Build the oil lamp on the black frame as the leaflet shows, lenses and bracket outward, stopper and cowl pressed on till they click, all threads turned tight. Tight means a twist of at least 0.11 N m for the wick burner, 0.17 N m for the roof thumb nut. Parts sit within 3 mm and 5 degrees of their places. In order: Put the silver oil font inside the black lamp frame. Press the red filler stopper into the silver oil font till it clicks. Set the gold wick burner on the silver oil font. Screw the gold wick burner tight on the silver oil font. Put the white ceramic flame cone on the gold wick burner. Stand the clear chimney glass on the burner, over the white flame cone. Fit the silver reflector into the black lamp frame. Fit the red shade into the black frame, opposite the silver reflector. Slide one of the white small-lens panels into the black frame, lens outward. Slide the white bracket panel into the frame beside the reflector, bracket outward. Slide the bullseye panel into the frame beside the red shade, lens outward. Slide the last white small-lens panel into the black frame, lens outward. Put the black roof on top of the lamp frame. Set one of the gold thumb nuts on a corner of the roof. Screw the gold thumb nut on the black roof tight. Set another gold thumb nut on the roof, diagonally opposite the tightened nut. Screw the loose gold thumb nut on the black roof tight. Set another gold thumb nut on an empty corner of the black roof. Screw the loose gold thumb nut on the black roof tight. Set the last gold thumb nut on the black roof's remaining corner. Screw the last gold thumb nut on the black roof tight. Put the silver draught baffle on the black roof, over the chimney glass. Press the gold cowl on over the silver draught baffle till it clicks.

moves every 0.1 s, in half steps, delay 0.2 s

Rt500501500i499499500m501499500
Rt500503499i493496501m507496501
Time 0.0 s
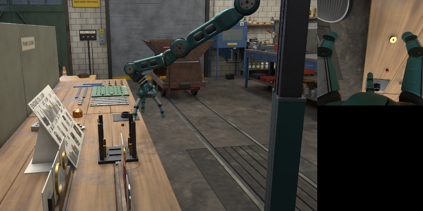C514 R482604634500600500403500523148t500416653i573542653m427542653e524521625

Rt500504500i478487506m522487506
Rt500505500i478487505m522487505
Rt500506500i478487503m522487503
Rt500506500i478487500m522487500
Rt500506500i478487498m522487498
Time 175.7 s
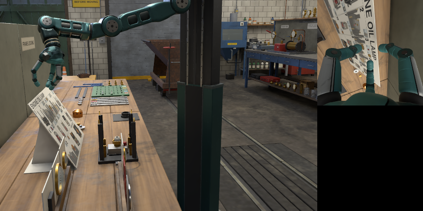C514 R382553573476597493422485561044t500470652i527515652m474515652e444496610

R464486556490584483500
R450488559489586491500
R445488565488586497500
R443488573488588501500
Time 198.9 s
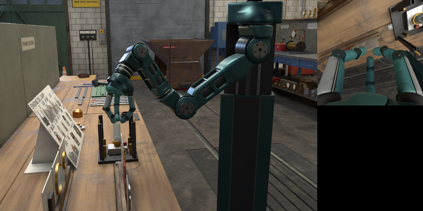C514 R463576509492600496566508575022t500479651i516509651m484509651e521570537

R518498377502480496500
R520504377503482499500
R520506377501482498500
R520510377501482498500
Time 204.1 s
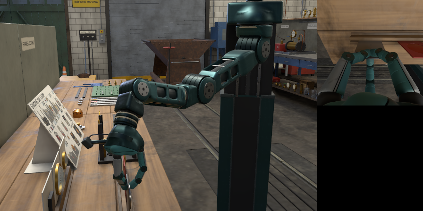C514 R476598437501600500535500594000t500495652i505503651m488507652e529547499

R480418526
R464422552
R448434573
R440444590
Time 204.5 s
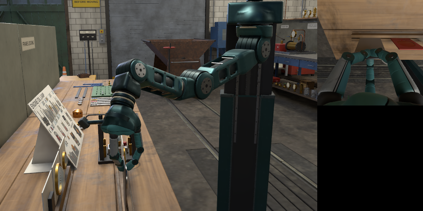C514 R471580445500600499535500594000t500495652i505503651m488507652e526542501

R439446598
R442448601
R448450602
R454454604
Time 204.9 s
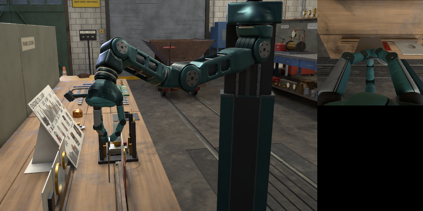C514 R457569466500600499535500594000t500495652i505503651m488507652e516537512

R455454607
R457458610501500498500
R464460615
R468464615
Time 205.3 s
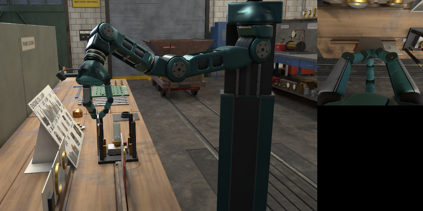C514 R447559490501600500535500594000t500495652i505503651m488507652e509531525

R474468618
R479472620503500499500
R483474622
R488478621
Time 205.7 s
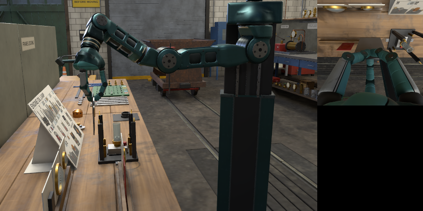C514 R441552516501600500535499594000t500495652i505503651m488507652e504526540

R495482625
R499484624
R505488622
R510496614501500498500
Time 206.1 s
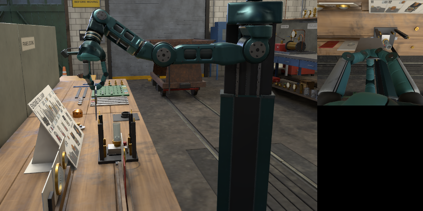C514 R439549543501600500535499594000t500495652i505503651m488507652e502523556

R512524586
R508554552
R503588523
R499608506
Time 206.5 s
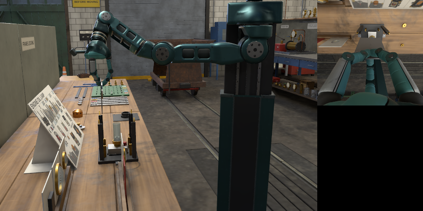C514 R440554559502600500535499594000t500495652i505503651m488507652e503527567

R500608500
R500588500
R502550501
hold
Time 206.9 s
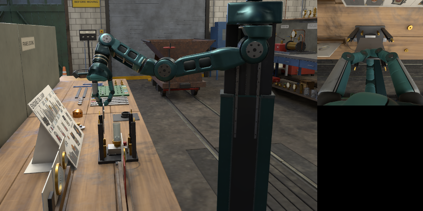C514 R440578560502600501535499594000t500495652i505503651m488507652e506542568

R501500498
hold
hold
hold
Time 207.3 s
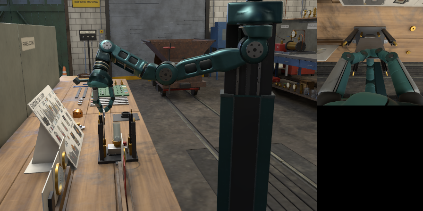C514 R440578560502600501535499594000t500495652i505503651m488507652e506544567

R500510500498502499500
R499520502
R499522502
R500518500
R500516500
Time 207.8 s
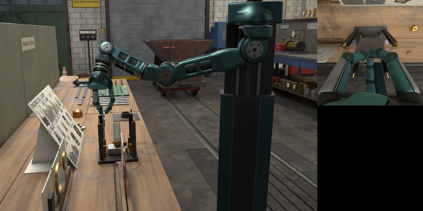C514 R440581560503600500536499593000t500495652i505503651m488507652e507545568

R500514500
R500514500
R500512500
hold
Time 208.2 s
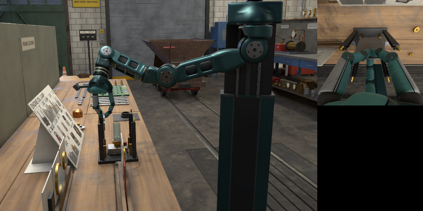C514 R440585560503600500536499593000t500495652i505503651m488507652e507547568

hold
hold
R503530499
R503560499
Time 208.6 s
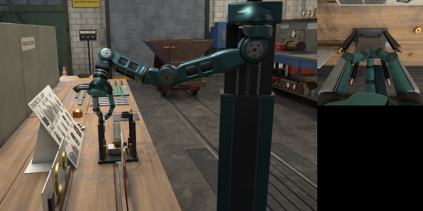C514 R440586560503600500536499593000t500495652i505503651m488507652e507547568

R500554500
R498530499
R500512500
hold
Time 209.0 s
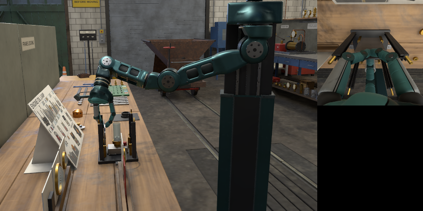C514 R440596560503600500536499593000t500495652i505503651m488507652e509551567

Ri467481467
hold
Rt500522485i473484477m529483478
Rt500508496i490494494m511494494
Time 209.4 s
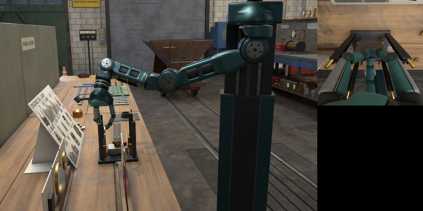C514 R440597560502600500536499593000t500495652i505503651m488507652e509551567

R502500501t500499500i501500500m500500501
Rt500499500m499500500
Rt500499499i501501499m499500499
Rt500498499i501501499m499500499
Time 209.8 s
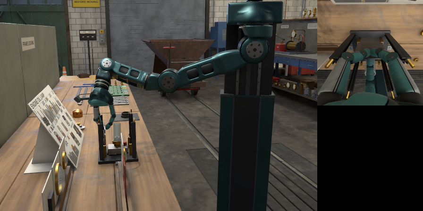C514 R440597560502600500536499593005t500492652i507504652m486508654e509551567

Rt500493500i505503500m496502499
Rt500490500i507504500m494503499
Rt500492501i507504501
hold
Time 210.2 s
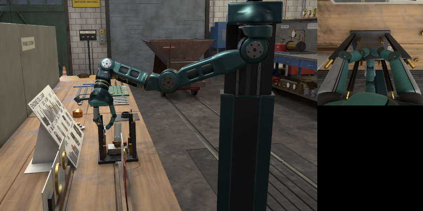C514 R440597560503600500536499593015t500486652i511507652m483510652e509551567

Rm499500501
hold
hold
R500462500t500497500i503502500m498501500
R501426498
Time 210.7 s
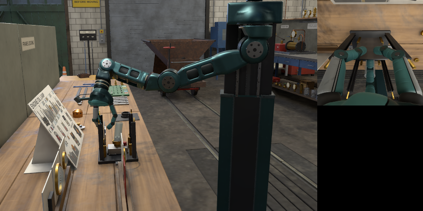C514 R440597560503600500536499593023t500482653i516509652m480512653e509551567

R505412485m499501500
R512416468m501499500
R522434435m503498500
R530458404
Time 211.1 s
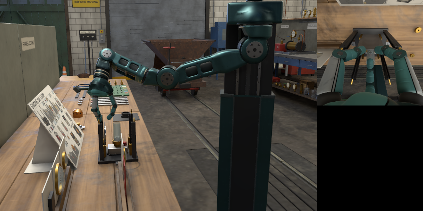C514 R441582558502600500536499593028t500479653i518511652m478512653e507546566

R536474385500500500500
R538480381
R539486382500500500500
R539492382
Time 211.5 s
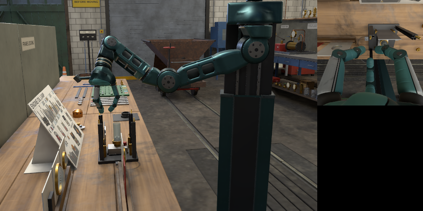C514 R449572534501600500536499593026t500479653i519511652m481511653e508552553

R538500381
R538506381499500502500
R538514381499498502500
R537522383
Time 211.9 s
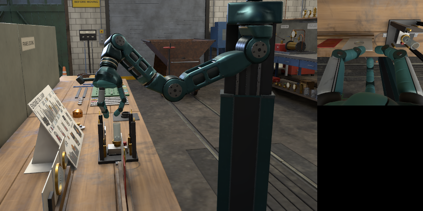C514 R457571511501600500536499593026t500479653i519511652m481511653e513556537

R536528385
R537532387
R531532400499500502500
R526526417
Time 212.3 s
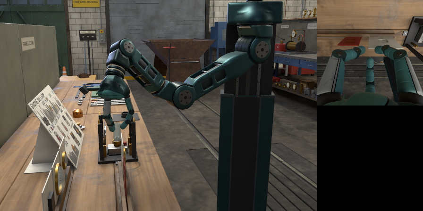C514 R465577485501600500535500594026t500479653i519511652m481511653e520559522

R517516453
hold
hold
hold
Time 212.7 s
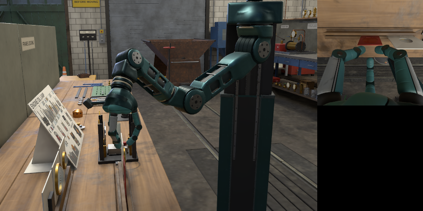C514 R470581471500600500535500594026t500479653i519511652m481511653e523560516

hold
hold
R501500498
hold
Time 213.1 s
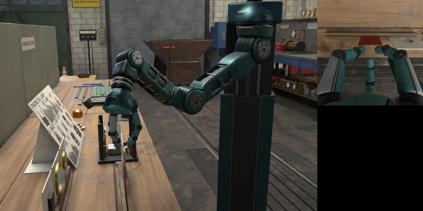C514 R470581471500600500535500594026t500479653i519511652m481511653e523560516

R500500500
hold
hold
R502532501
R501560503
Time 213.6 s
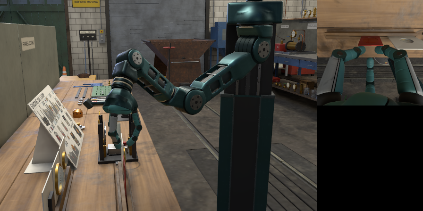C514 R470582471500600500535500594026t500479653i519511652m481511653e523560516

R501566503
R500556500
R500542500
R500526500
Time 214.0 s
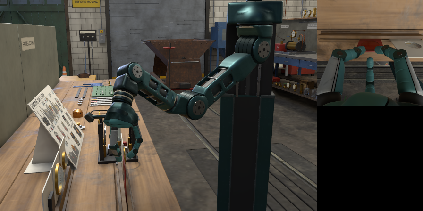C514 R470596471500600500535500594026t500479653i519511652m481511653e527567518

hold
hold
R500500500
hold
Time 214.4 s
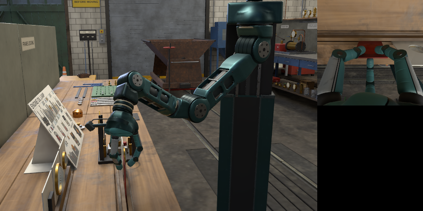C514 R470598471500600500535500594026t500479653i519511652m481511653e528568519

Rt500503500i498499500m502499500
Rt500505500i496498500m504497500
Rt500505500
Rt500505500i496498500m505497500
Rt500505500i496498500m505497500
Rt500505500i496498500m505497500
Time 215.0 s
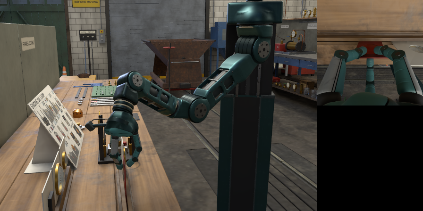C514 R470598471500600500535500594016t500484653i515509652m486508653e528568519

Rt500505500i496498500m505497500
Rt500505500i496498500m505497500
Rt500506500i496497500m501500500
Rt500501499i495497500m500500499
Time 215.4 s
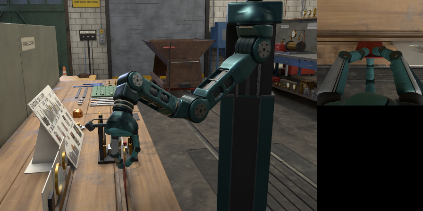C514 R470598471500600500535500594007t500489653i511506653m490506653e528568519

Ri495497500
Rt500503499i499499499m504497498
Rt500515493i485492489m519489489
Rt500526484i473484476m531482476
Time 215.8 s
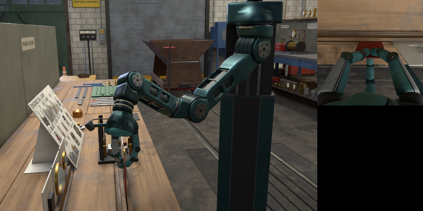C514 R470598471500600500535500594004t500491653i507504653m489507653e528568519

Rt500531477i466480466m538478464
Rm537479465
Ri467481468
R500498500m536479466
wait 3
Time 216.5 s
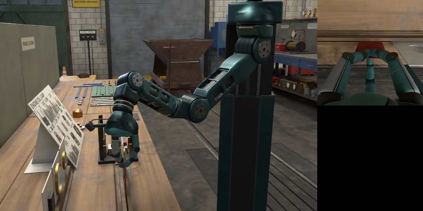C514 R470598471500600500535500594000t500494652i505503651m491505652e528568519

R500496500
R500488500e500488500
R500474500e500474500
R500464500e500464500
R502454501e498458499
R500448500e498454499
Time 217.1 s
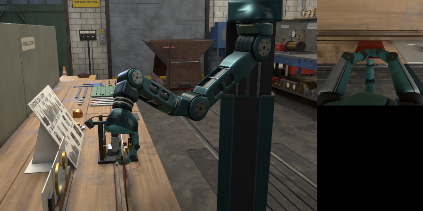C514 R470594471500600500535500594000t500494652i505503651m491505652e527563519

R500450500e498454499
R500454500e498456499
R500460500e500460500
R502460501e500460500
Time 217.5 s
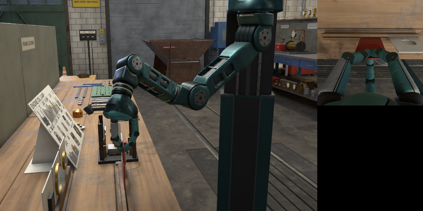C514 R470582471500600500535500594000t500494652i505503651m491505652e527553519

R502460501e500460500
R500460500e500460500
R500460500e500460500
R500460500e500460500
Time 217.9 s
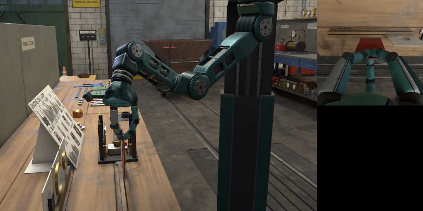C514 R470573471500600500535500594000t500494652i505503651m491505652e527545519

R500460500e500460500
R500462500e500460500
R500460500e500460500
R502462501e500460500
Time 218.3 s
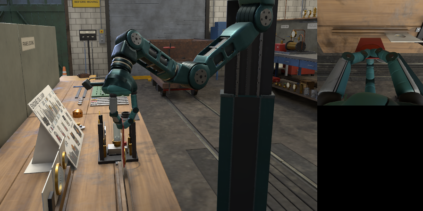C514 R470565471500600500535500594000t500494652i505503651m491505652e527536519

R502468501e504462502
R500482500e502476501
R501492498
hold
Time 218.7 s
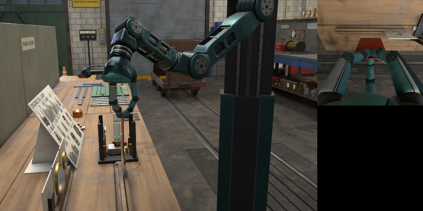C514 R470558472500600500535500594000t500494652i505503651m491505652e528528519

hold
R500498500
hold
R500496511
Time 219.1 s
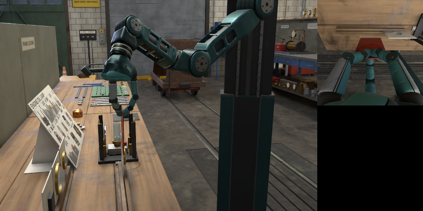C514 R470558471500600500535500594000t500494652i505503651m491505652e528528519

R499490541500498500500
R498486574
R496494601501498498500
R496504617501496498500
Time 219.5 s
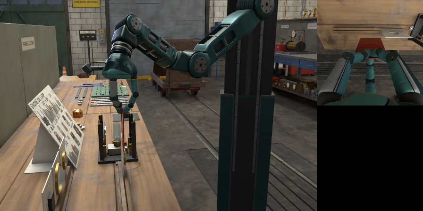C514 R470556480499600500534500594000t500494652i505503651m491505652e527531524

R496510621
R496510621
R497510619499500497500
R496510617
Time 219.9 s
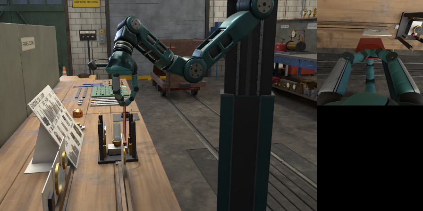C514 R468558509500600499533500595000t500494652i505503651m491505652e527537538

R495510618
R496508621502502501500
R497508619500504509500
R500510618500504515500
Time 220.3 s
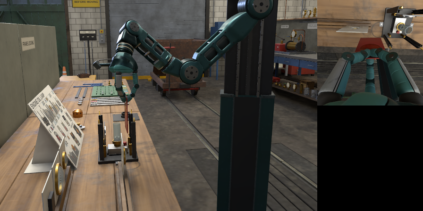C514 R467560532500600499533501594000t500494652i505503651m491505652e527540552

R500510618502502514500
R498518608503502508500
R497538580501502494500
R495560550500502485500
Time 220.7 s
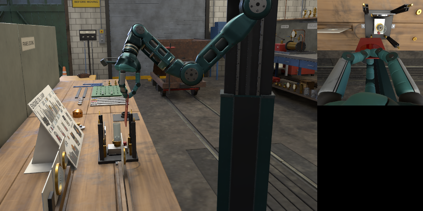C514 R466563558491600499535504594000t500494652i505503651m491505652e531543565

R495572522500500485500
R498566505501500487500
R501538498
R503510499
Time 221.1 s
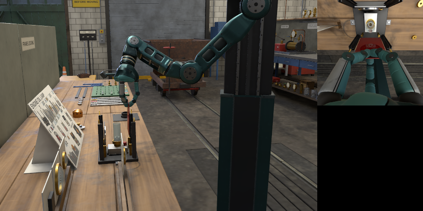C514 R465578565503600499536500593000t500494652i505503651m491505652e531543568

hold
hold
hold
R498510499
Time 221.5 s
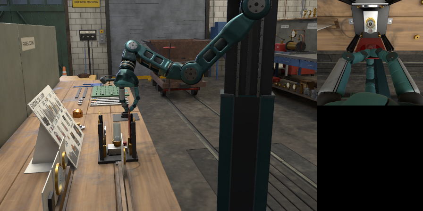C514 R466579565502600500536500593000t500494652i505503651m491505652e531543568

R499518497
R501518498
R501516498
R500514500
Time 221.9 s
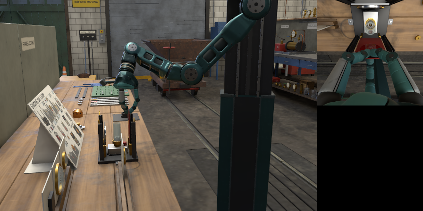C514 R465582564502600500536500593000t500494652i505503651m491505652e532544568

R500512500
R500512500
R500512500
hold
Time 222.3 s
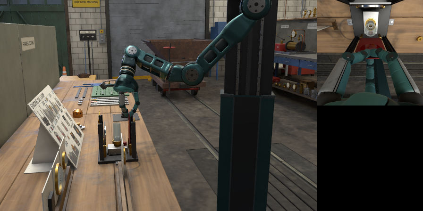C514 R465585564502600500536500593000t500494652i505503651m491505652e533545568

hold
R502500501
hold
R500504500
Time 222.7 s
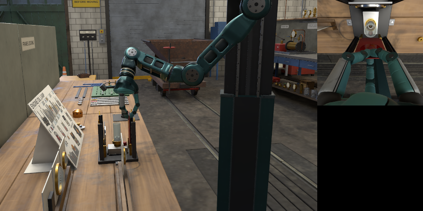C514 R466586564502600500536500593000t500494652i505503651m491505652e533545568

R500530500
R500556500
R500550500
R501530498
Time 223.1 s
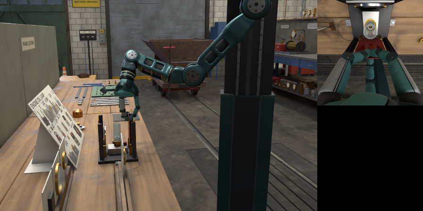C514 R465594564502600500536500593000t500494652i505503651m491505652e534546567

R501512498
hold
hold
R500500500t500516491i481489487m521488486
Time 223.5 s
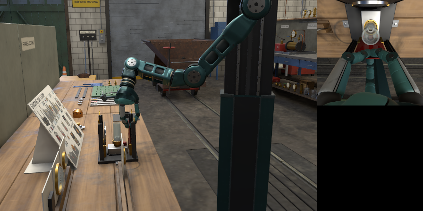C514 R466596564502600500536500593000t500494652i505503651m491505652e535546567

Rt500499500i499500500m501500500
Ri501500500m499500500
R500500500t500499499i501501499m499500499
Rt500499499i501501499m499500499
Rt500498499i502501499m499501499
Rt500493500i505503500m495503499
Rt500491501i506503501
